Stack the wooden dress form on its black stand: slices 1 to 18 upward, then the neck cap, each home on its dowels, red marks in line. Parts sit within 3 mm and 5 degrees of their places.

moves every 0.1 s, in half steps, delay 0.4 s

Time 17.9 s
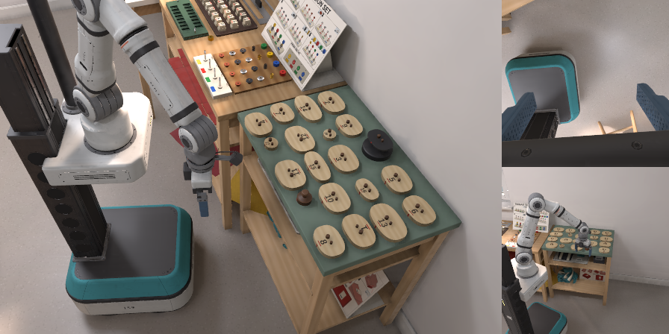C549 R471741440500600500506500400110e416625488

hold
B500500498
B501500492
B503500482
B505500470
R499500498 B506500458
B507499448
B509499437
B510499428
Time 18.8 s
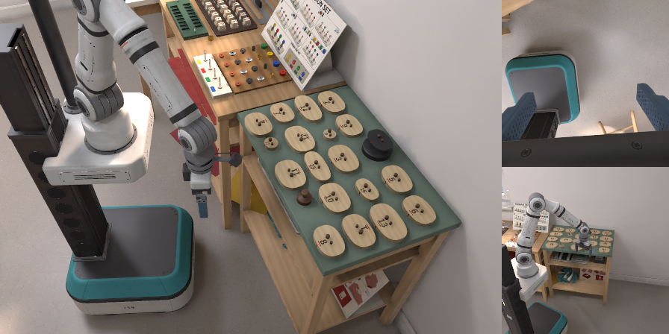C549 R470741437500600500504500400110e417625487

R499500498 B511499418
B513498408
B514496401
B513497394
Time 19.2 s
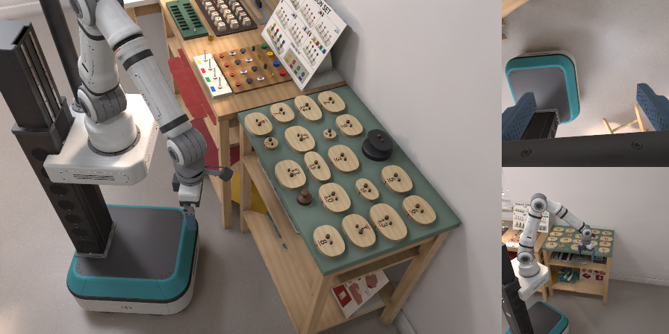C549 R464741426500600500492500400110e417625483

B513496392
R497498503 B515493391
B514493392
B512495391
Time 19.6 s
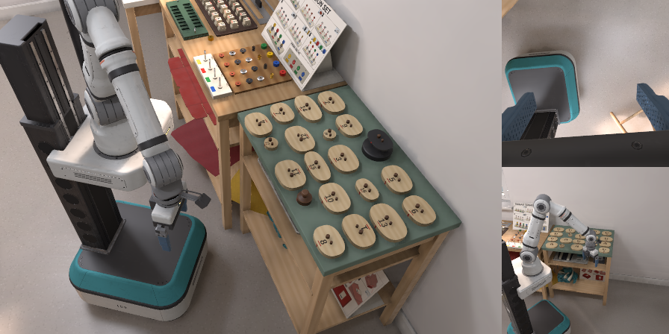C549 R450741410500600500472500404110e416625475

B517489398
B519487409
B513495424
B513492424
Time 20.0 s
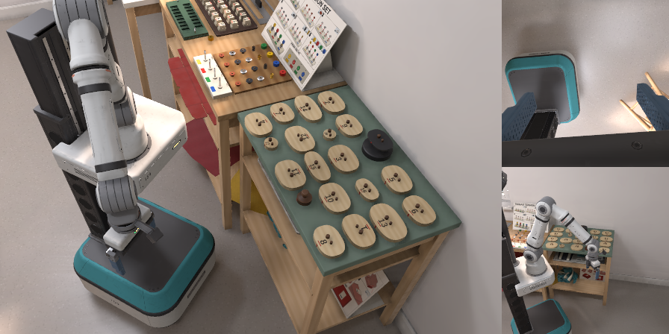C549 R425741397500600500446500416110e410625467

B513486436
B509490439
B508489436
B509485446
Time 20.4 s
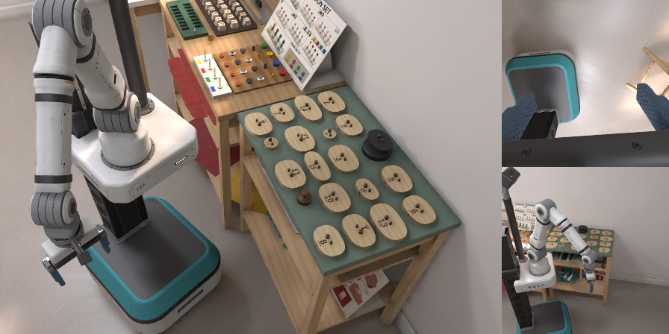C549 R399740386500600499426499433110e404625458

B506487451
R503498503 B504488453
B504485462
B502484470
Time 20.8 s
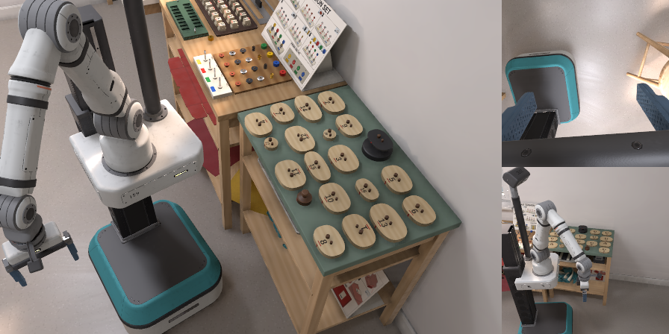C549 R382741381500600500415500447110e400625453

R502502499 B500485475
R504496505 B499484484
R501500498
R502500499
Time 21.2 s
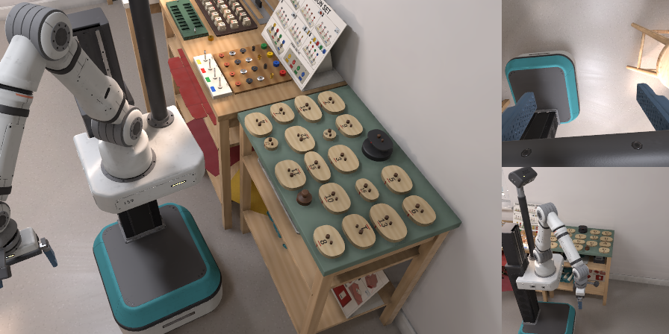C549 R372742382500600501410501456110e397625451

hold
R498500501
hold
hold
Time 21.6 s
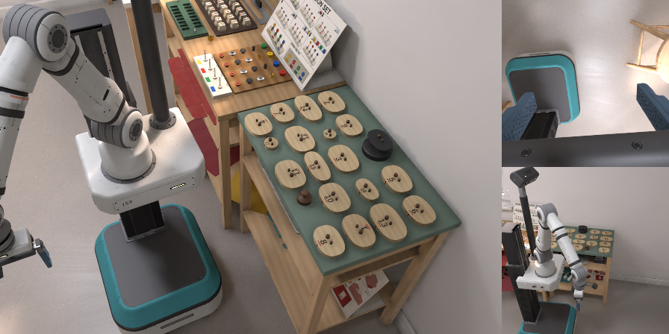C549 R370741383500600500409500458110e396625451

hold
hold
B500500500
B501500504
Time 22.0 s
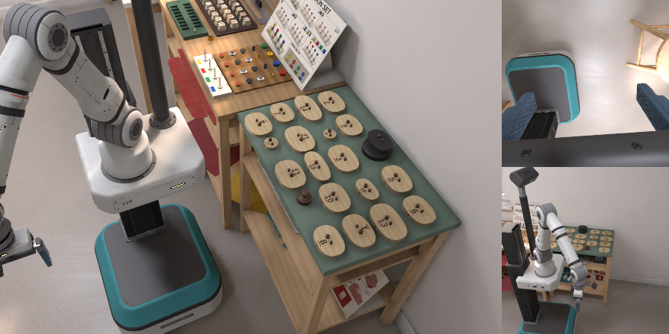C549 R370741383500600500409500458110e396625451

B502500511
B503500521
R502500499 B505500535
B507501547
B509501559
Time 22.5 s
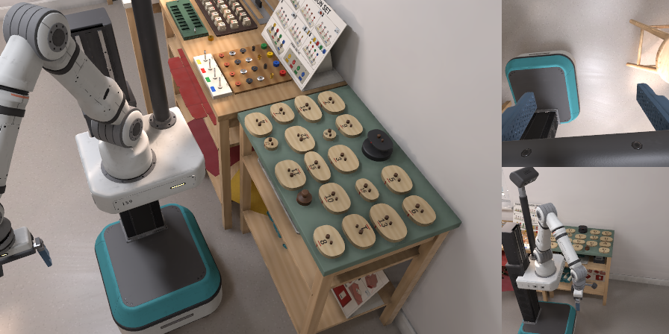C549 R370741383500600500409500458110e396625451

R502500499 B510501568
B512502578
R502500499 B515503588
B515502595
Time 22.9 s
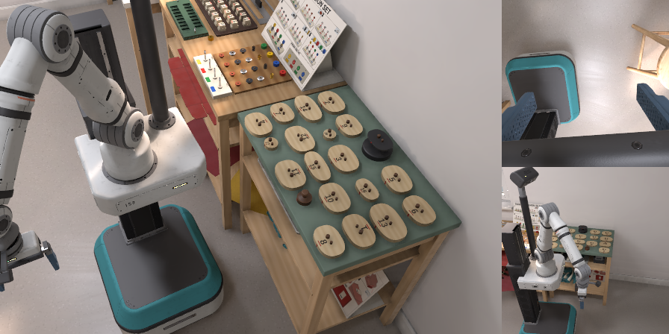C549 R379741378500600500412500453110e401625448

R498500501 B516503604
B517505609
R508500500 B517505612
R498500499500498500500 B516505616
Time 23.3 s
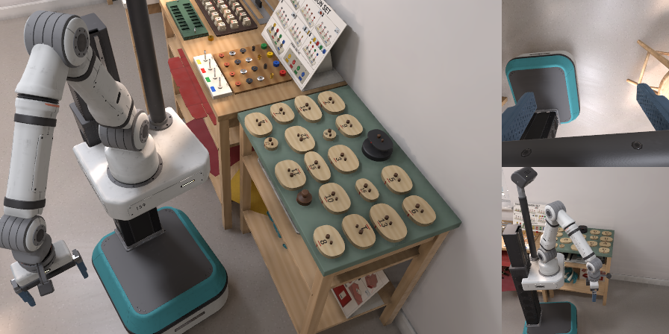C549 R401741371500600500420500440110e412625443

B521510609
B519508601
B516504598
B520511585
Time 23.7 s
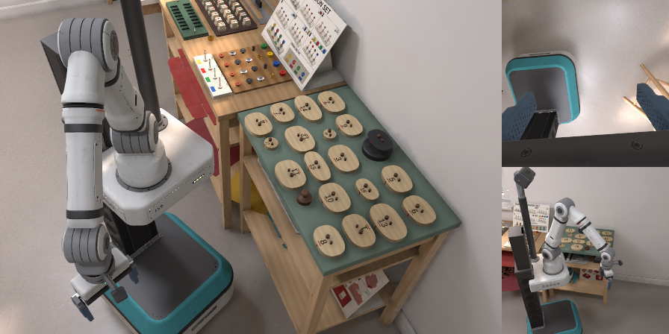C549 R433741367500600500438500422110e429625441

B518511575
B515506572
R481500491501502498500 B517512565
B516514561
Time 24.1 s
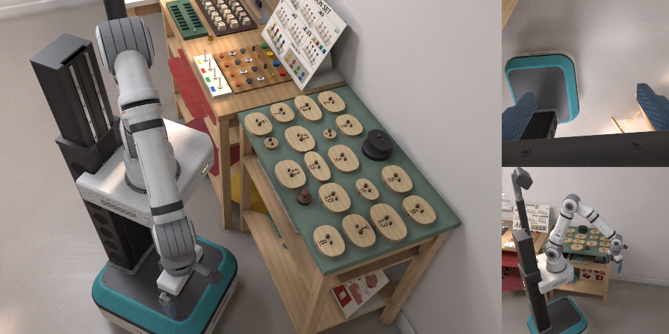C549 R474741375501600501464501407110e449625443

B512510560
B511513556
B510517545
B507515543
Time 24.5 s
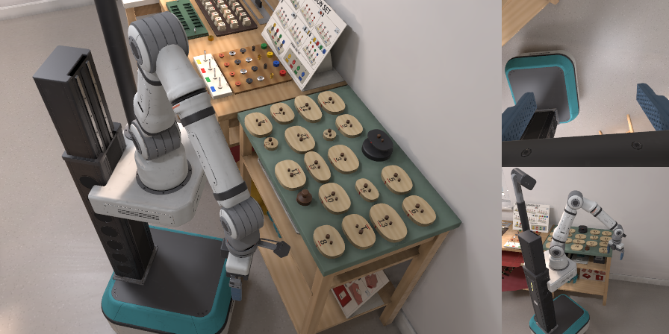C549 R505741388499600500485500401110e463625447

B505516539
B504518529
B501518524
R497500497 B499518515
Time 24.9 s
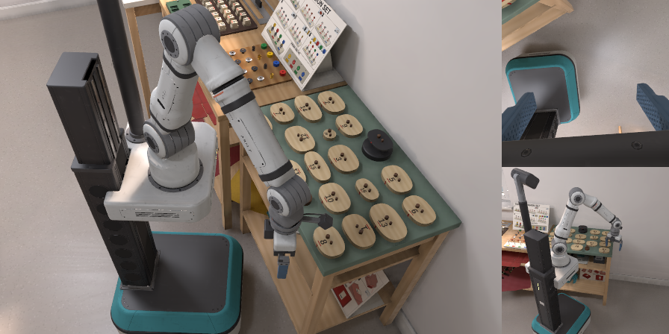C549 R524741400500600500501500400110e473625452

hold
hold
R499498498
hold
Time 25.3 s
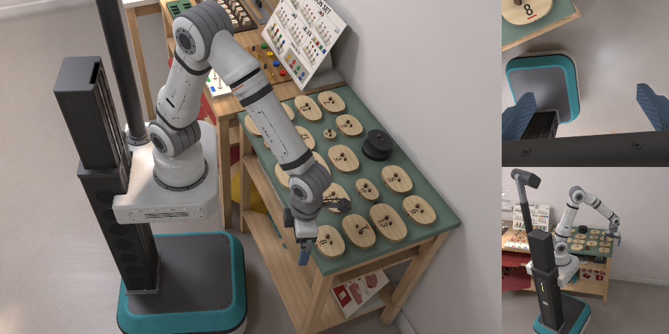C549 R532741406500600500508500400110e477625454

hold
hold
hold
R513506511500510500479 B500500500
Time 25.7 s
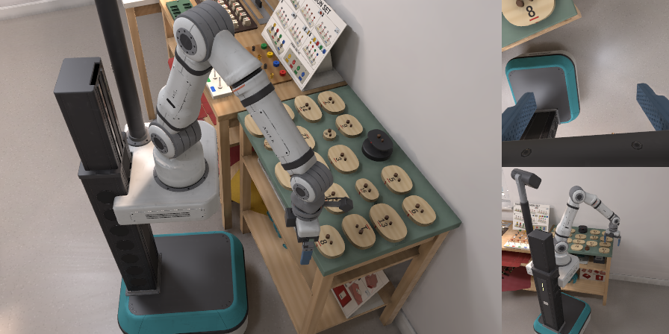C549 R532741406500600500508500400110e477625454

R529516523500522500500
R554528537500534500500
R563534547500544500500
R571538553500548500500
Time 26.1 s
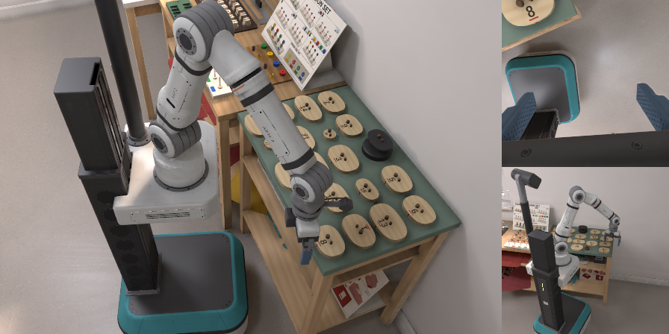C549 R534741407500600500506500400109e478626454

R575542554500548500500
R573540554499548498500
R571538555499550498500
R573538553501550498500
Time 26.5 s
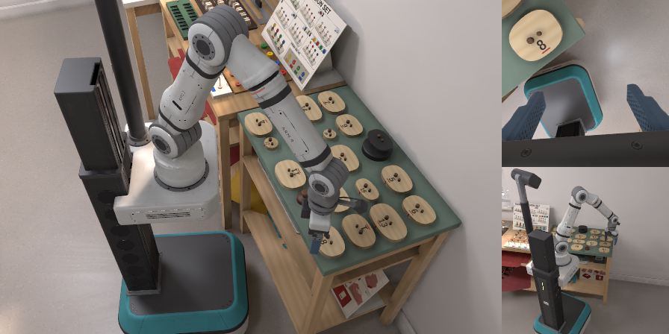C549 R546749416499600500475500403089e488629454

R575540552501548498500
R573538553500548500500
R571538553500548500500
R568542552501548498500
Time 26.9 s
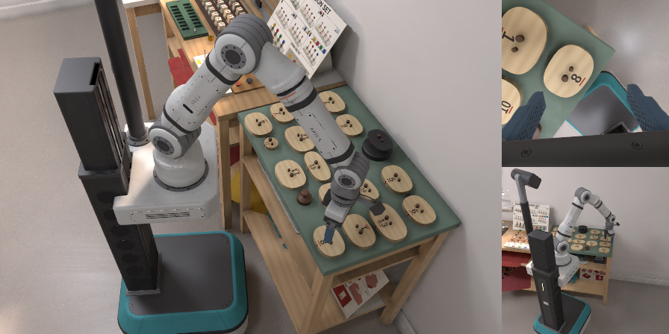C549 R562757428500600500442500419089e500635455

R563542547501548498500
R540536531499538498500
R518528514499524498500
R503514503502512499500
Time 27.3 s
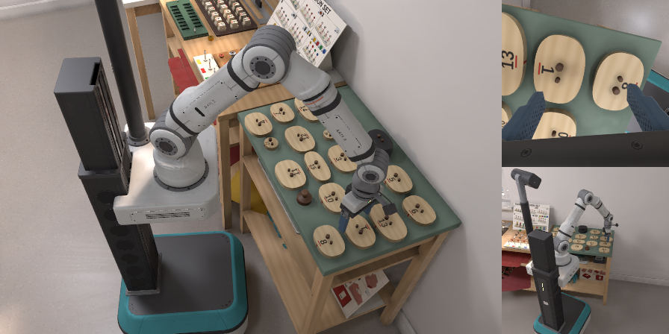C549 R577766439499600500417499445089e513643459

hold
hold
hold
hold
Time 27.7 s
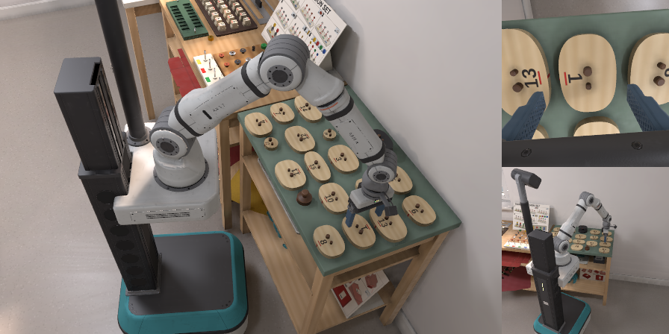C549 R583772444500600500407500463089e519649460

R497520497
R492542494
R495554495
R498552499
R498542501
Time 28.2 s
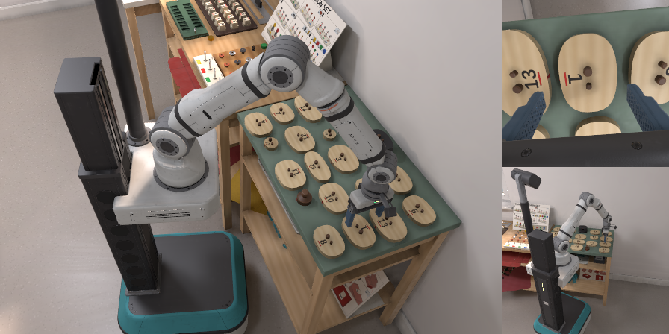C549 R583773444500600500407500463089e519649459

R500530500
R500520500498500499500
R500514500
hold
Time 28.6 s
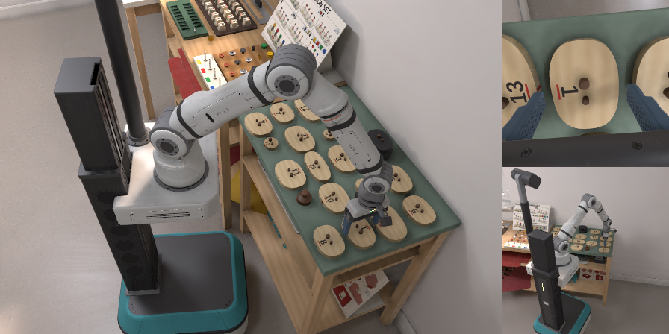C549 R582784443500600500407500463089e524655458

R500502500
hold
hold
R500500500500500500479
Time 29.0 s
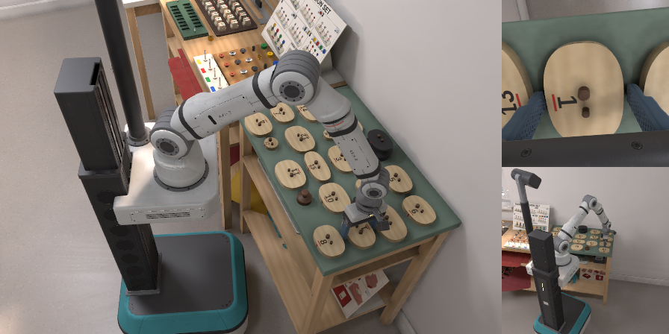C549 R582788443500600499407500463089e526657458

hold
R501498502
hold
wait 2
R499492498
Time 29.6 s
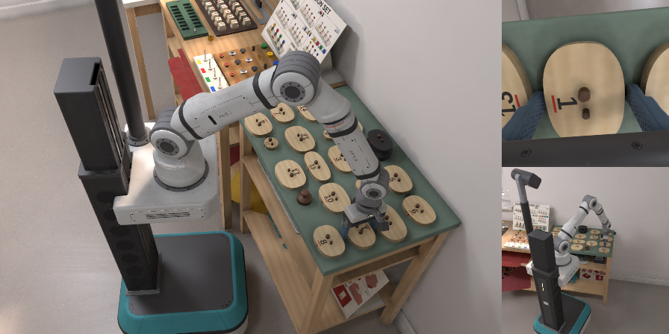C549 R582788443500600499407500463082e526657458

R500476500
R499462513500490500500
R502452537500472500500
R506456560500448500500
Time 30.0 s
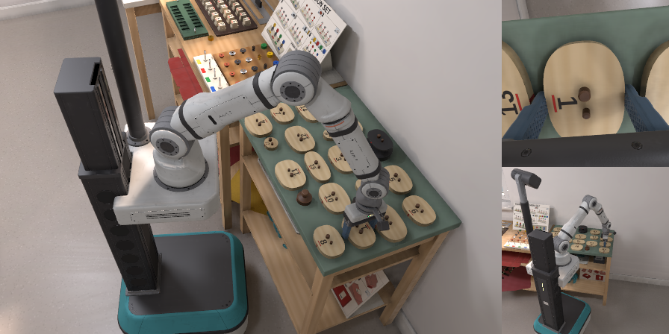C549 R582787443500600499407500463079e525656458

R508470575501424502500
R508482581501410502500
R508486583502408499500
R506488583502408499500
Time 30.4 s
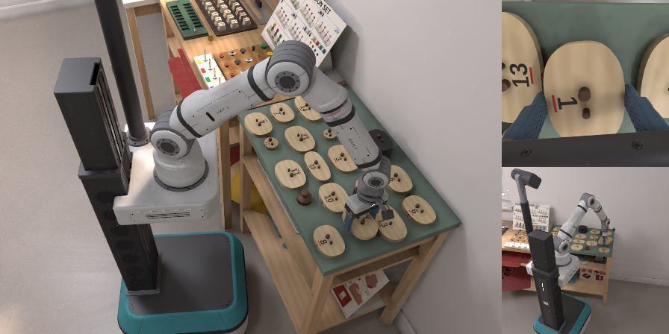C549 R583778450501600499417500444079e522651463

R506490583500408500500
R508490583500408500500
R509488585500406500500
R509488585500406500500
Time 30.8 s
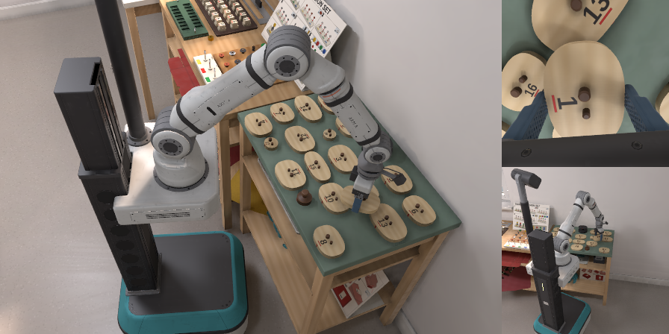C549 R584775468500600500471500404079e521649472

R509488585500408500500
R506488583501408502500
R506488583500406500500
R508490583502406499500
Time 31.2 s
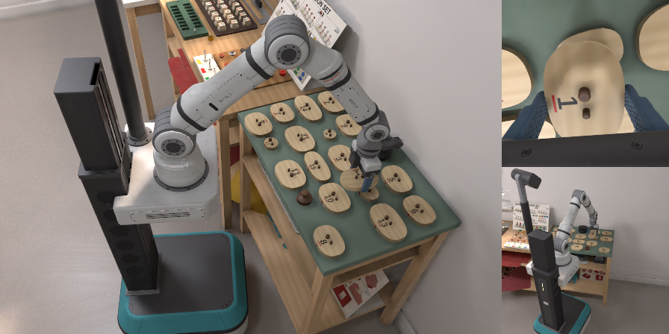C549 R586773486500600500540499409079e521648482

R508490583500408500500
R508490583500408500500
R508490581500408500500
R506490567502420499500
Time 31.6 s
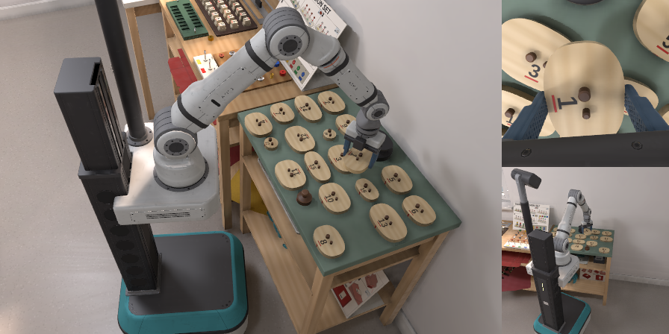C549 R588771505500600500590500457079e521649491

R504494545502440499500
R503496524500464500500
hold
hold
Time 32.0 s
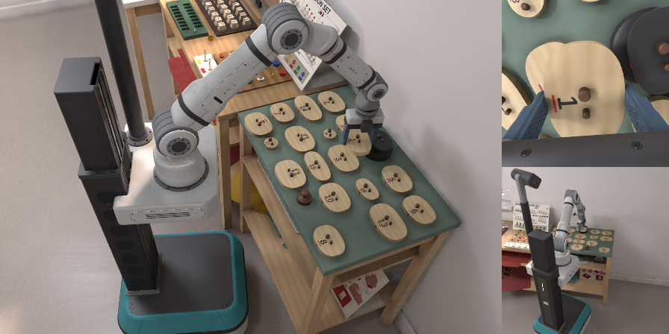C549 R589769521500600500598500521079e521652500

hold
hold
hold
R499498498
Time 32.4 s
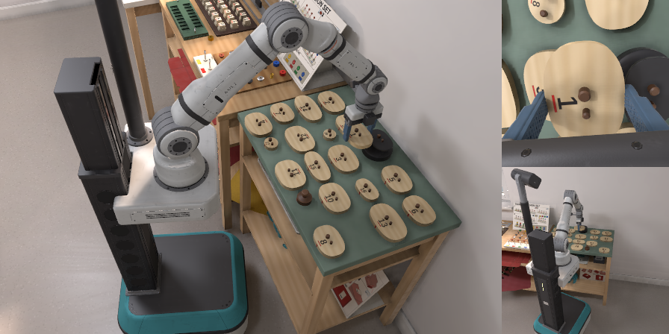C549 R590768524500600500593500537079e521652501

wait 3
R513500503
R530500504
R552500506
R567500509
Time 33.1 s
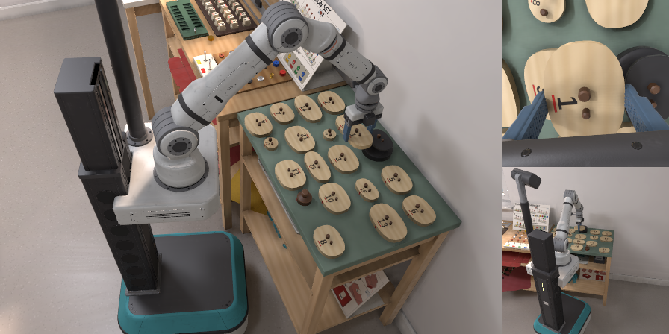C549 R590768524500600500593500536079e521652501

R571500509502498499500
R567502509
R547504506
R526508505
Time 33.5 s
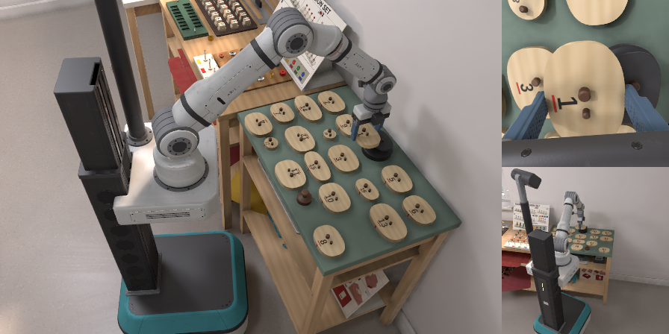C549 R600768526500600500593500536079e526659502

R511510503
R502512501
R498514501
R498514499
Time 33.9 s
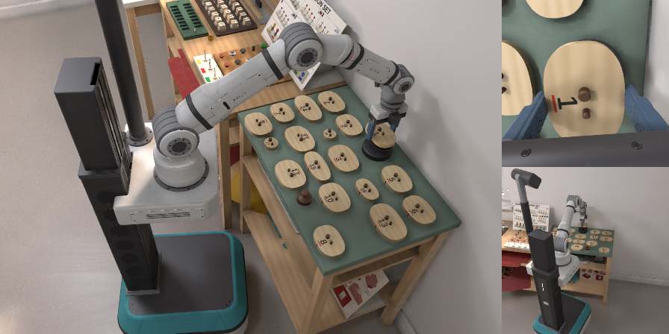C549 R611770527500600500593500537079e532668503

R499514498
R499512498
R499508498
hold
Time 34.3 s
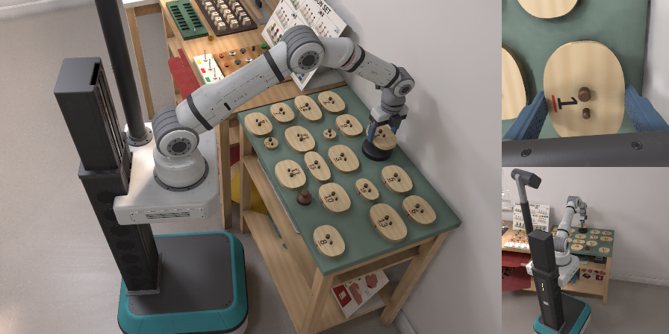C549 R611772527500600501593500537079e533669503

hold
R499500498498500501515
hold
hold
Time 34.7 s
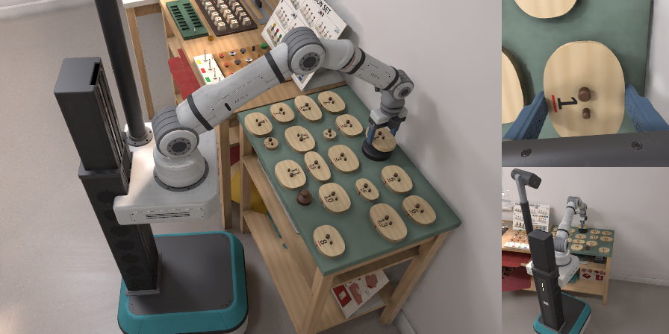C549 R611774527500600501593500537079e534670503

R498500501
R499490502
R501470502
R489460520
R469468554
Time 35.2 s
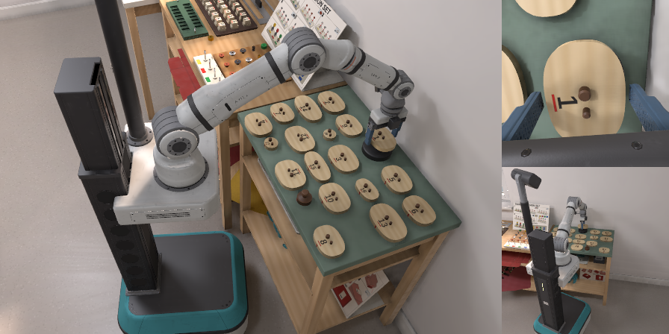C549 R611774527500600500593500537094e534670503

R454482581
R450498591500498500500
R450508591
R451512592
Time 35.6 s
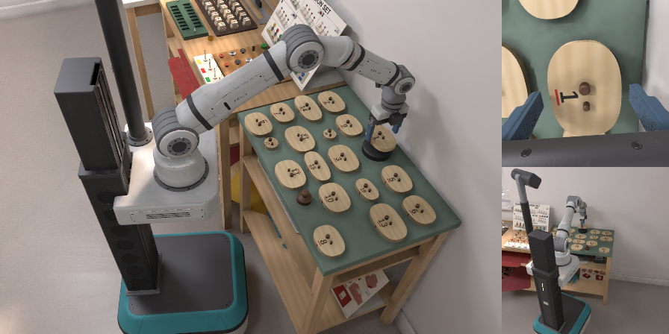C549 R609769530500600500593500537094e530666505

R449514593500498500500
R449514593
R449512593502498499500
R451512592
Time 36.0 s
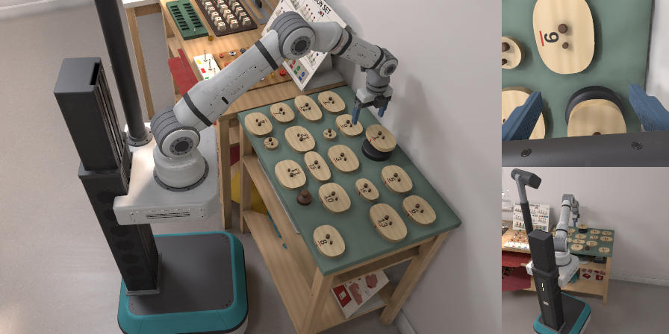C549 R599768550500600500593500538094e525665516

R450514591500498500500
R451518586
R463520568
R479522537502498501500
